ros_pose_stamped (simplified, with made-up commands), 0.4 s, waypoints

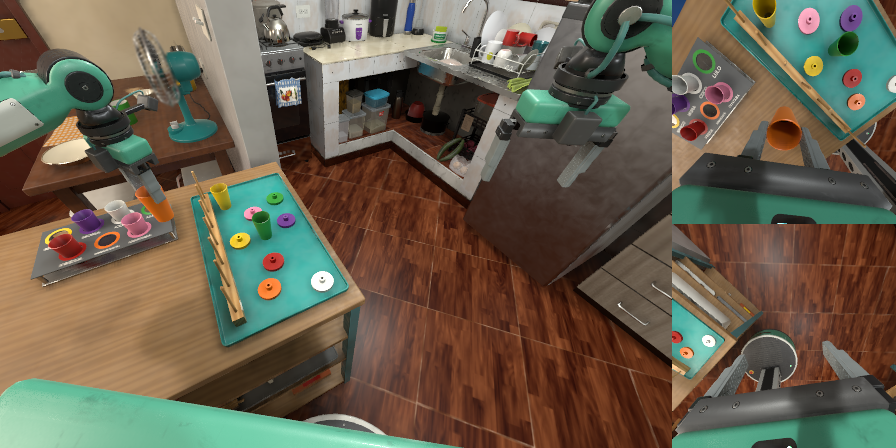R 521 -248 325, 0 0 -100, 0 -100 0, 110. L 499 440 235, -1 0 -100, -36 -93 0, 46. Base. Camera 134 11 578, 68 9 -72, 13 -99 0
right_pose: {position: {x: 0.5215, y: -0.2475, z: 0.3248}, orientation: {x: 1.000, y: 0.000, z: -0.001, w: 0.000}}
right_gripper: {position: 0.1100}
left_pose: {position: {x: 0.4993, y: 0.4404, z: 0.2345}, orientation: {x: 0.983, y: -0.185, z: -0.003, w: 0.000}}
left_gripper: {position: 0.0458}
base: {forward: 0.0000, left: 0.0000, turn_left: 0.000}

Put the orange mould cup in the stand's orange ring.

right_pose: {position: {x: 0.5214, y: -0.2473, z: 0.3249}, orientation: {x: 1.000, y: 0.000, z: -0.001, w: 0.000}}
left_pose: {position: {x: 0.5045, y: 0.5892, z: 0.2095}, orientation: {x: 0.976, y: -0.216, z: -0.002, w: -0.001}}
left_gripper: {position: 0.0361}
base: {forward: 0.0001, left: -0.0001, turn_left: 0.000}
